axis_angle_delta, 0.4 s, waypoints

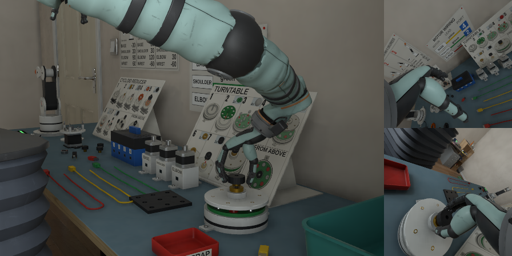R 510 -249 96, 0 1 -100, -29 96 1, 38, tips 13 14 105, 20 65 106, 5 65 106. L 479 291 455, -1 0 -100, -100 0 1, 81, tips 13 10 103, 18 -89 104, 3 -90 105. Base. Camera -202 -724 339, 76 64 -16, 64 -76 0

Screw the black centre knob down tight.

right position: -0.1 0.1 0.0; rotation: -0.04 0.03 1.00 12.1; gripper: 3.8; thumb: 0.0 -0.1 0.0; index: 0.0 0.0 0.0; middle: 0.0 0.0 0.0
left position: 0.0 0.1 0.0; rotation: -0.98 -0.07 -0.17 0.1
